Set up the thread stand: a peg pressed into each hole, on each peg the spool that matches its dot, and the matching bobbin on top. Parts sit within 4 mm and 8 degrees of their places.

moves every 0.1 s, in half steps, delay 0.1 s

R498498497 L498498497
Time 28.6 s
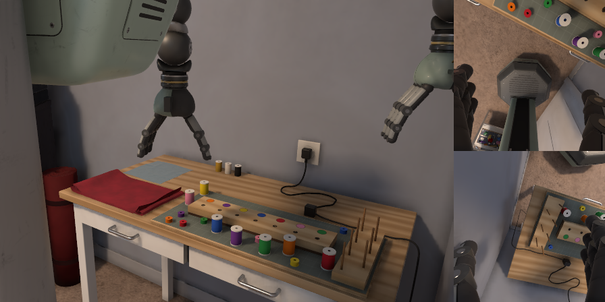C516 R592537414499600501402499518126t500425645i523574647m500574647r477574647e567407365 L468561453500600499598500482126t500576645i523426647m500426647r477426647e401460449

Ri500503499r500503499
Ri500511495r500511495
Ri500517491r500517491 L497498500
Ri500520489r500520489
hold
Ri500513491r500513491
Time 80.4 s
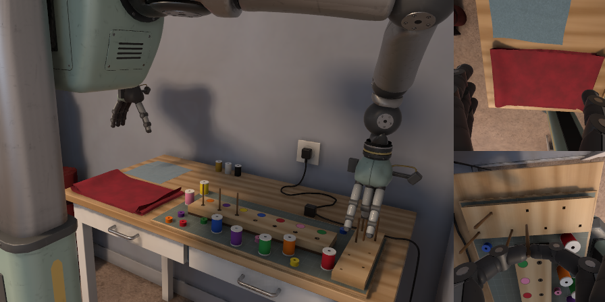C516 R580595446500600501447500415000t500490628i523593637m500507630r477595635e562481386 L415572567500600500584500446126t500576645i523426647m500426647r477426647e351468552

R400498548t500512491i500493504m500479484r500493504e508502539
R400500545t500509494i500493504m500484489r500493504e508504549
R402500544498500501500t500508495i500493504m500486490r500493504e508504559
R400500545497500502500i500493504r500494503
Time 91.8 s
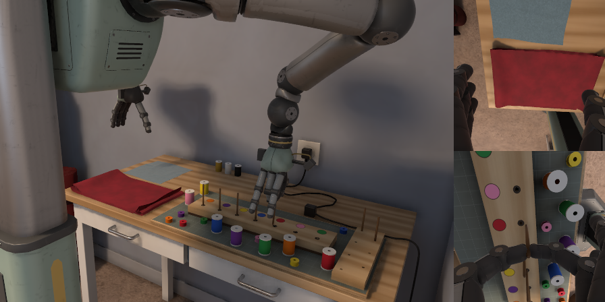C516 R531598469497600495447494415000t500490628i523577645m500506630r477584643e564486418 L415573567500600499584500446126t500576645i523426647m500426647r477426647e351468552

hold
R505500503
R510502510
R506502508
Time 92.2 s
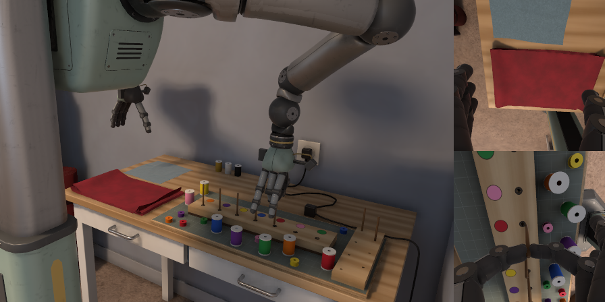C516 R532598470497600495447494415000t500490628i523577645m500506630r477584643e564486418 L415572567500600500584500446126t500576645i523426647m500426647r477426647e351468552

R501504502
R498510501
R496516501
hold
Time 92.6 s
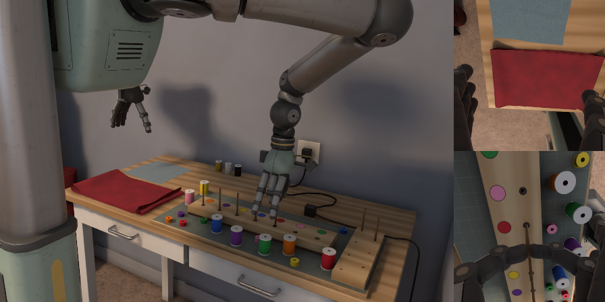C516 R533600471497600495447494415000t500490628i523577645m500506630r477584643e563487419 L415573567500600500584500446126t500576645i523426647m500426647r477426647e351468552

hold
hold
R499500498
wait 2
R499502498
R499506498
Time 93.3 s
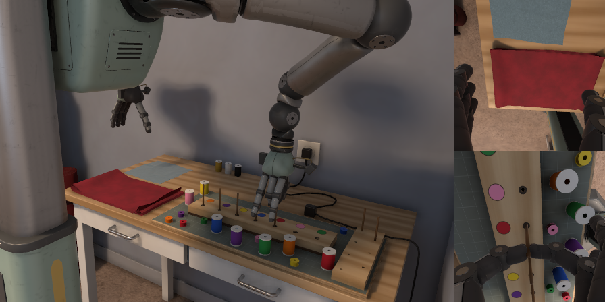C516 R532601471497600495447494415000t500490628i523577645m500506630r477584643e563488420 L415573567500600500584500446126t500576645i523426647m500426647r477426647e351468552

R498512497m500472474
R498518497
R499522496
R499520496
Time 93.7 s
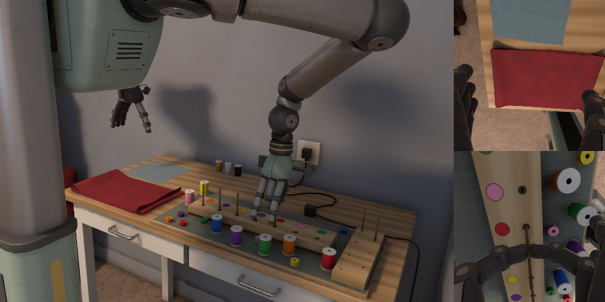C516 R532604471497600495447494415000t500490628i523577645m500507630r477584643e563489421 L415573567500600500584500446126t500576645i523426647m500426647r477426647e351468552

R499516496
Rm500472476
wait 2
R500504497t500510494m500483490r500502499
R499502498t500499500m500499500r500501500
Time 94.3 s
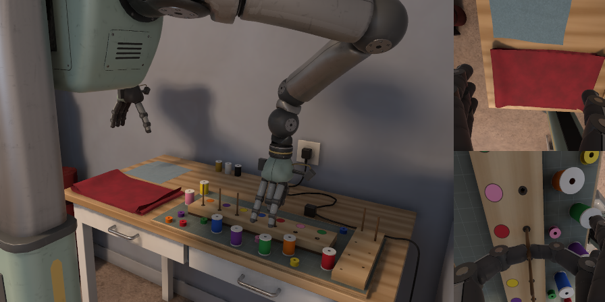C516 R532605471497600495447494415000t500490628i523577645m500507630r477584643e563490421 L415573567500600500584500446126t500576645i523426647m500426647r477426647e351468552

R499502498
Rt500499500m500501500
Rt500499500m500501500
R499496498t500499500i500502499m500502500
R499482498t500494500i500506497m500506500r500504498
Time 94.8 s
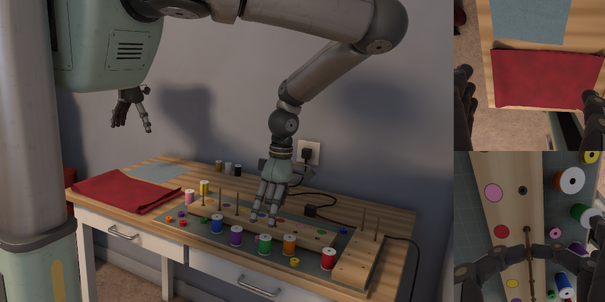C516 R532605471497600495447494415002t500488628i523577645m500508631r477585643e563490421 L415573567500600499584500446126t500576645i523426647m500426647r477426647e351468552

R505468496t500489501i500515492m500511499r500510493
R540470489t500491501i500515492m500509500
R578482482502500499500t500496500i500517489m500505500r500512491
R598492479i500512491e507478454
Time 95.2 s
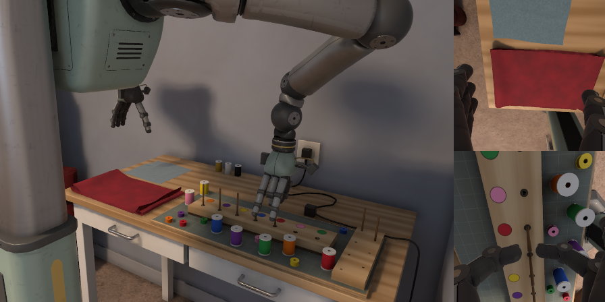C516 R536600470497600495447494415018t500481629i523589639m500516630r477590639e564487418 L415573568500600499584500446126t500576645i523426647m500426647r477426647e351468552

R607496477503500500500t500501500i500509493
R610498478503500498500
R610498478503500498500r500504496
R605498479
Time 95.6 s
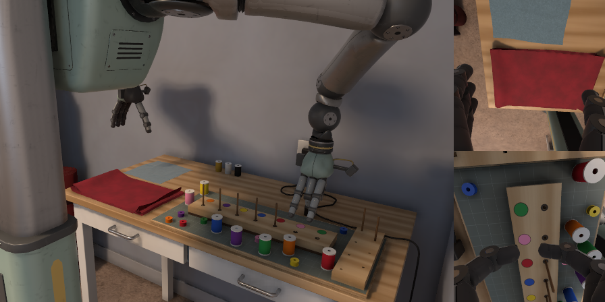C516 R559599465498600497447496415020t500480628i523602630m500518630r477599632e565484407 L415572567500600500584500446126t500576645i523426647m500426647r477426647e351468552

R607498477503500498500r500503497
R605500479r500504496
R600500478503500498500r500504496e501498512
R579498484
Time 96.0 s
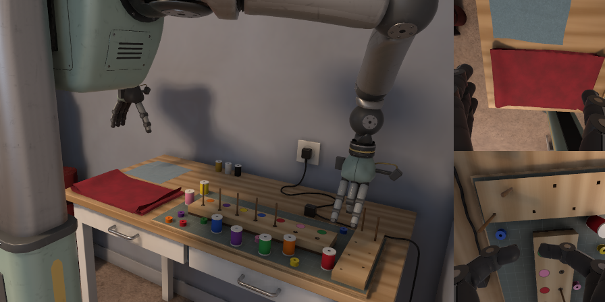C516 R583599461499600499447498415019t500480629i523602629m500518630r477599632e565483404 L415572567500600500584500446126t500576645i523426647m500426647r477426647e351468552

R551496488
R523498494
hold
hold
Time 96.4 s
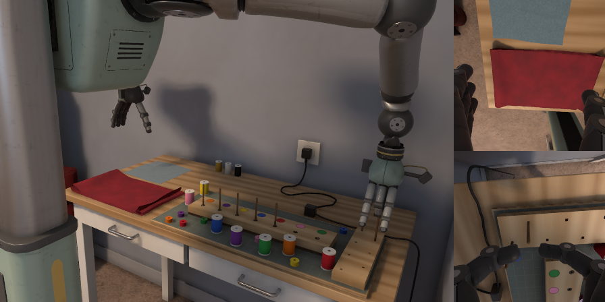C516 R596599458499600500448499415019t500480629i523602629m500518630r477599632e565483406 L415572567500600500584500446126t500576645i523426647m500426647r477426647e351468552

hold
hold
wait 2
R496498498
hold
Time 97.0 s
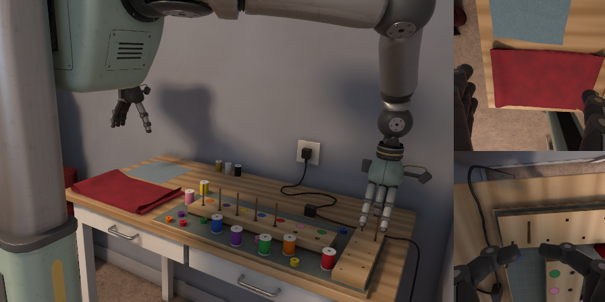C516 R596599458500600500448499415019t500480629i523602629m500518630r477599632e565483406 L415572567500600500584500446126t500576645i523426647m500426647r477426647e351468552

hold
hold
R497510500t500503500m500497500r500504497
R497524500502502499500t500505500m500495500
R498530497
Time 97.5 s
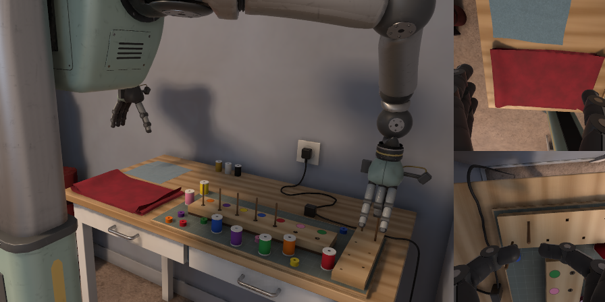C516 R596600458500600500448500415019t500481629i523602629m500517630r477599632e565484406 L415572567500600500584500446126t500576645i523426647m500426647r477426647e351468552

R499526498t500504500m500495500
R499516498t500503500m500495500
Rt500503500m500495500
Rt500503500m500495500
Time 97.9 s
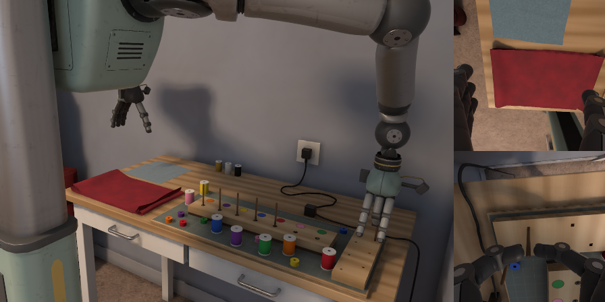C516 R596606458500600500447500415008t500485629i523602629m500512630r477603629e564487408 L415572567500600500584500446126t500576645i523426647m500426647r477426647e351468552

Rt500504500m500495500
Rt500504500m500495500
R499496498t500503498m500495497r500499501
R497484500t500509493i500496503m500484488r500496503
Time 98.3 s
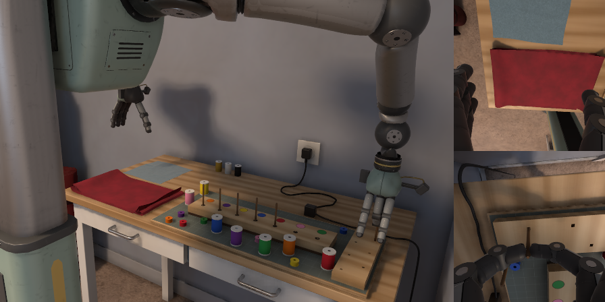C516 R596606458500600500447500415001t500488630i523602629m500507631r477603629e564487408 L415572567500600500584500446126t500576645i523426647m500426647r477426647e351468552

R497468500t500516487i500494505m500475478r500494505
R499450498t500517486i500494505m500473476r500494505
R492440499t500518487i500494505m500472476r500494505
R450458501i500494505r500494505
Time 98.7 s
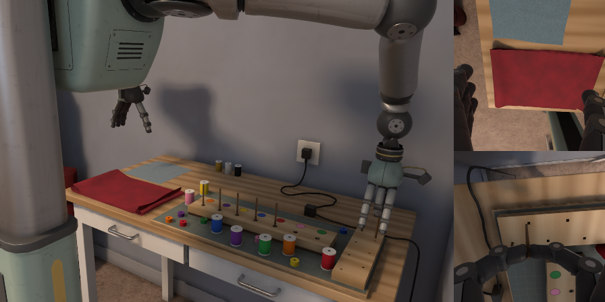C516 R595598458500600500447500415000t500490628i523597634m500507630r477597634e565484405 L415572567500600500584500446126t500576645i523426647m500426647r477426647e351468552

R411484503i500493505r500493505
R393498503i500493504r500493505e500496487
R390500505498500501500
R392500505497500502500i500495503r500496503
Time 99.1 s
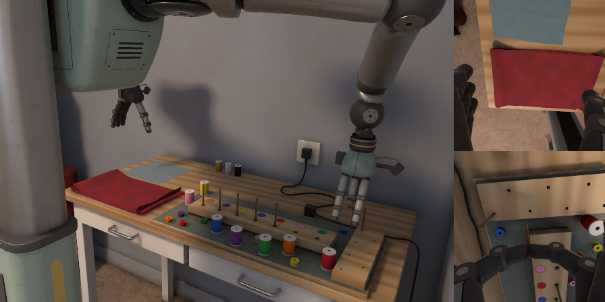C516 R576595459500600500447500415000t500490628i523589640m500507630r477590639e564481399 L415572567500600500584500446126t500576645i523426647m500426647r477426647e351468552

R392502505495498504500i500493504
R391504504495498504500i500493504r500499500
R398506503495500504500r500501499
R421508503
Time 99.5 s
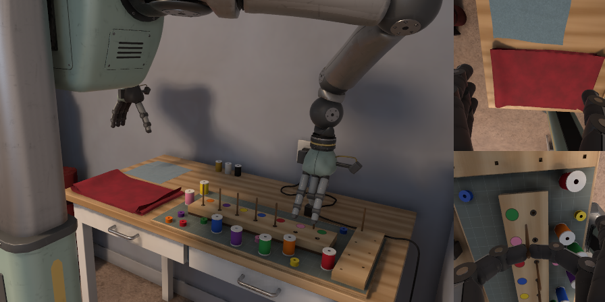C516 R553596460498600497447496415000t500490628i523582643m500507630r477586642e564482401 L415573567500600500584500446126t500576645i523426647m500426647r477426647e351468553

R450510501498500501500i500497501
R477506500498500501500
hold
R499498498
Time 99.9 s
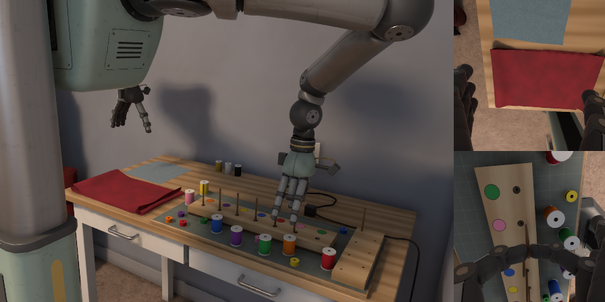C516 R543598461497600495447494415000t500490628i523579645m500507630r477584643e564484406 L415573567500600500584500446126t500576645i523426647m500426647r477426647e351468553

hold
R500498500
R504500505e501492514
R509502511e501496517
R507502509
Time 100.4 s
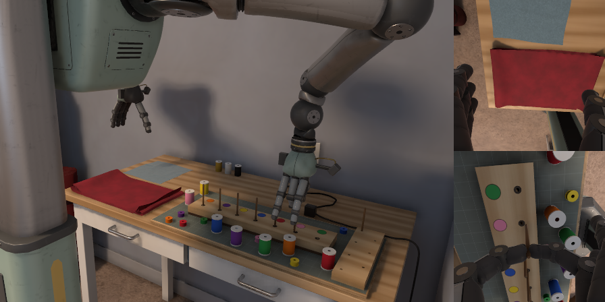C516 R544598462497600495447494415000t500490628i523578645m500507630r477584643e565484407 L415573567500600500584500446126t500576645i523426647m500426647r477426647e351468552

R503506500
R498510501
R496514501
R496510501
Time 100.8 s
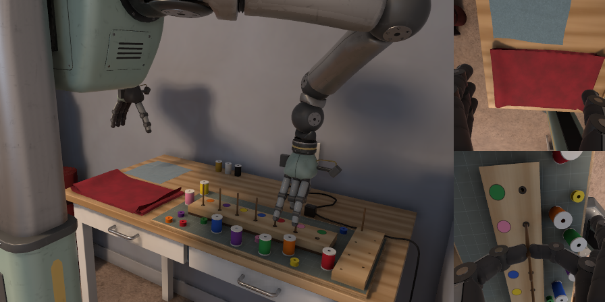C516 R545600463497600495447494415000t500490628i523578645m500507630r477584643e564485409 L415572567500600500584500446126t500576645i523426647m500426647r477426647e351468552

hold
hold
hold
hold
hold
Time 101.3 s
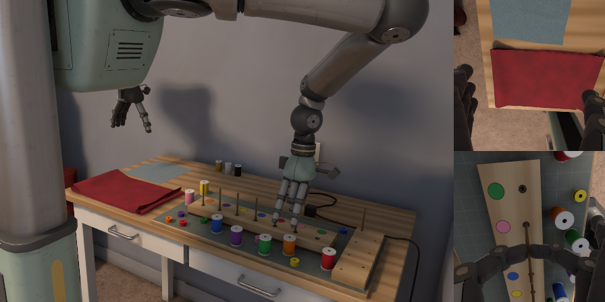C516 R544601463497600495447494415000t500490628i523578645m500506630r477584643e564485409 L415572567500600500584500446126t500576645i523426647m500426647r477426647e351468552

R499500498
R499504498
R499510498
R500516497
R499520496
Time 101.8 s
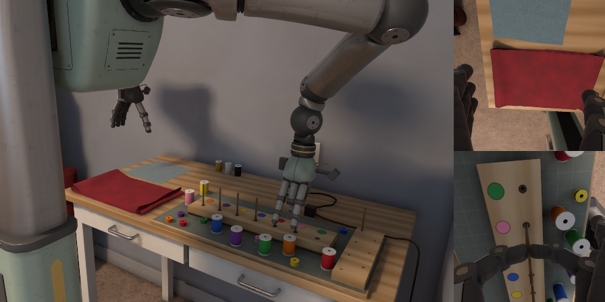C516 R544602463497600495447494415000t500490628i523578645m500507630r477584643e564486410 L415572567500600500584500446126t500576645i523426647m500426647r477426647e351468552

R499520496
R499518496
hold
hold
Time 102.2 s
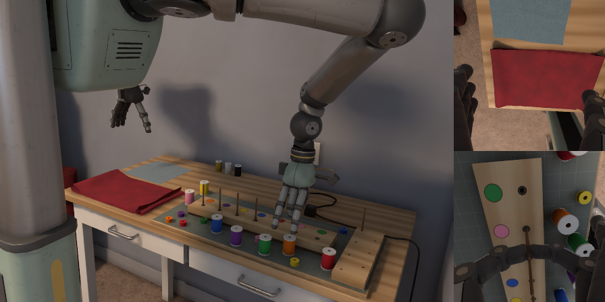C516 R545605463497600495447494415000t500490628i523578645m500507630r477584643e564487410 L415572567500600500584500446126t500576645i523426647m500426647r477426647e351468553

R499504498t500509494m500483489r500502499
R499502498t500500499m500499500r500501500
R497500500t500499500
Rm500501500
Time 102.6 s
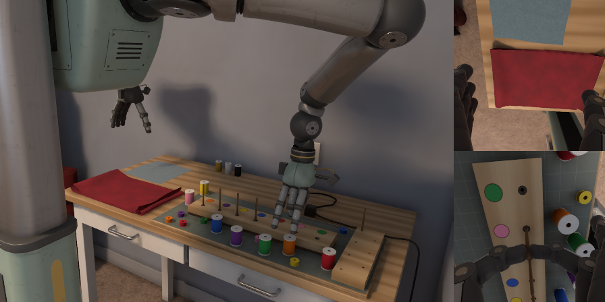C516 R545605463497600495447494415000t500489628i523578645m500507630r477585643e564487411 L415573567500600499584500446126t500576645i523426647m500426647r477426647e351468553

Rt500499500m500501500
R498496497t500499500i500502499m500502500
R499482498t500494500i500506497m500506500r500504498
R506468501t500490501i500513493m500511500r500511493
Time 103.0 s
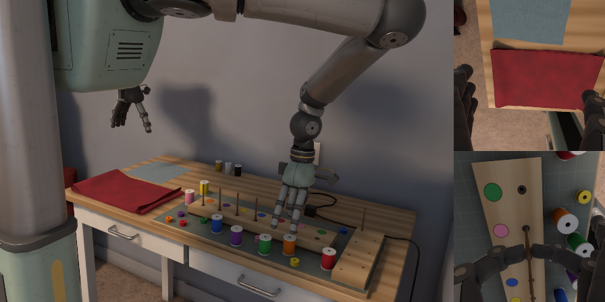C516 R544605463497600495447494415004t500487628i523579644m500509630r477585643e564487410 L415573567500600500584500446126t500576645i523426647m500426647r477426647e351468552

R536472504502500499500i500514492m500509500r500512491
R570484509t500496501i500513491m500505500r500508494
R587492513503500500500i500512491
R598496515504500499500i500510493r500511491e501490504
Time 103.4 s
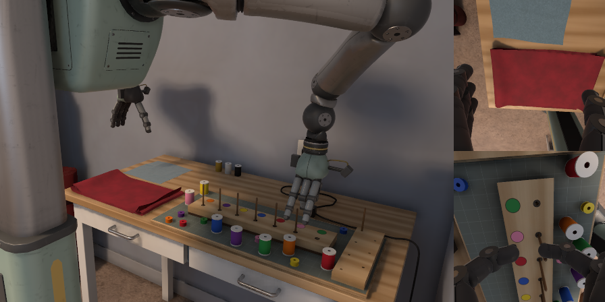C516 R555600465497600496447495415020t500479629i523593636m500518630r477593637e564485408 L415572567500600500584500446126t500576645i523426647m500426647r477426647e351468552

R599498516503500498500t500501500i500506496r500510492e500492520
R599496516503500498500i500504497r500508493
R596498516503500498500
R591498513503500498500
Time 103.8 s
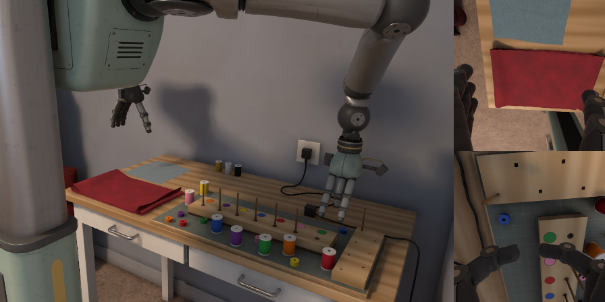C516 R577599469498600499447498415020t500480629i523602630m500518630r477602630e565483410 L415572567500600500584500446126t500576645i523426647m500426647r477426647e351468552

R569498510503500498500
R545498505
R520498502500500497500
hold
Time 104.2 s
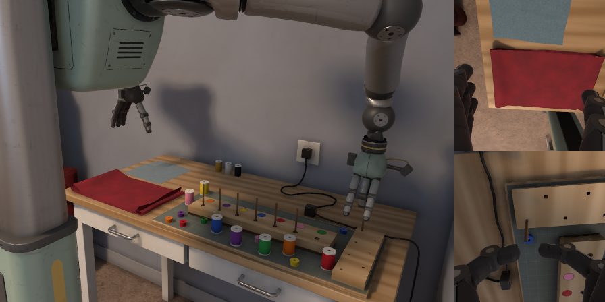C516 R591599471499600500447500415019t500480629i523603629m500518630r477602629e564484415 L415572567500600500584500446126t500576645i523426647m500426647r477426647e351468552

R499498498
hold
R499500498t500502500m500498500
R497512500t500505500m500495500
R497526500
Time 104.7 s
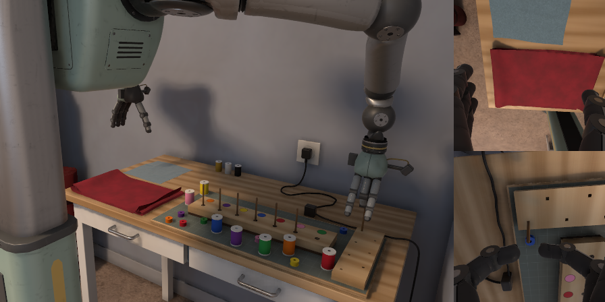C516 R591599471500600500447500415019t500481629i523603629m500517630r477602629e564484415 L415572567500600500584500446126t500576645i523426647m500426647r477426647e351468552

R499530498t500504500m500495500
R499528498t500503500m500495500
R498516501t500503500m500495500
Rt500503500m500495500
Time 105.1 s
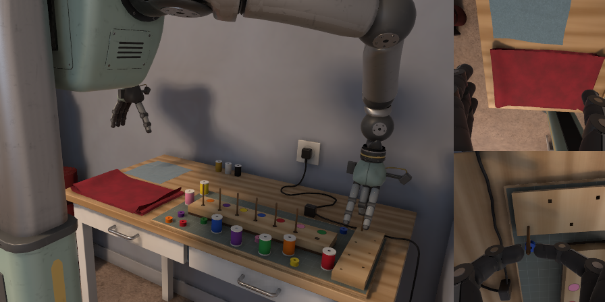C516 R592606471500600500447500415009t500485629i523603629m500512630r477602629e563488418 L415572567500600500584500446126t500576645i523426647m500426647r477426647e351468552

Rt500504500m500495500
Rt500504500m500495500
Rt500500499m500499499
R499496498t500506495i500498502m500489492r500497503
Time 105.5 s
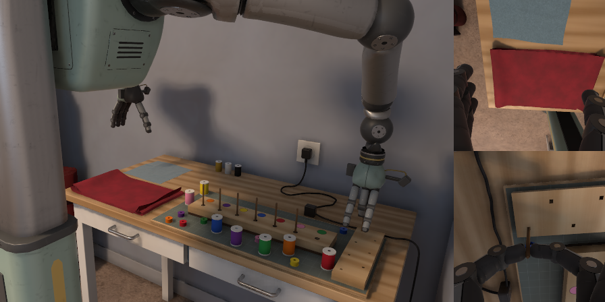C516 R591607471500600500447500415002t500488630i523603629m500507631r477602629e563488418 L415572567500600500584500446126t500576645i523426647m500426647r477426647e351468552

R499484498t500513489i500495504m500479482r500494505
R498468497t500518486i500492506m500473476
R499448498t500517488i500493506m500474478r500494505
R492438496t500518488i500494505m500473478r500494505
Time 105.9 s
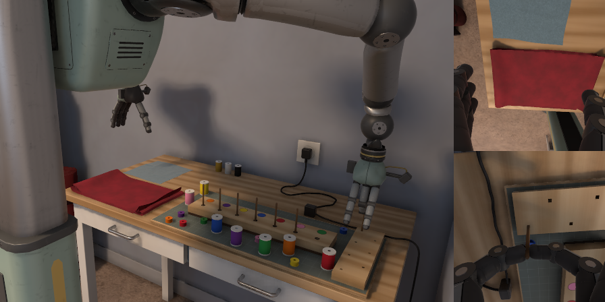C516 R591603471500600500447500415000t500489628i523598633m500506629r477598633e564486417 L415573567500600500584500446126t500576645i523426647m500426647r477426647e351468552

R457452478t500515490i500493505m500476482r500493505
R422472459497500502500t500512493m500480486r500493505e503478449
R406488451495500504500t500508495i500493504m500485490r500493504
R401498451i500493504m500486490r500493504
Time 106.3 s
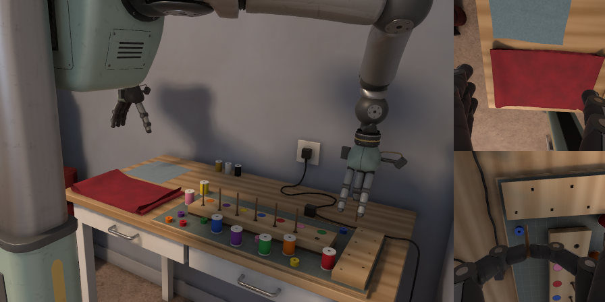C516 R583594467499600499447499415000t500489628i523590639m500506630r477591639e565481407 L415573567500600499584500446126t500576645i523426647m500426647r477426647e351468552

R401506451497500502500i500493504
R407512453495500504500i500494503r500494503
R433518466
R458520479497500502500t500508495i500497501r500496502
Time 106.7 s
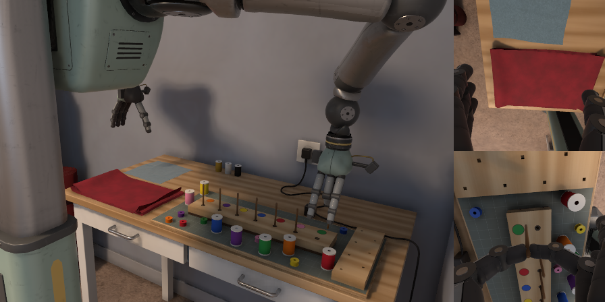C516 R562595456498600496447496415000t500489628i523583643m500506630r477584642e564481397 L415572567500600500584500446126t500576645i523426647m500426647r477426647e351468552

R480512490i500497501r500496502
R493502498
hold
hold
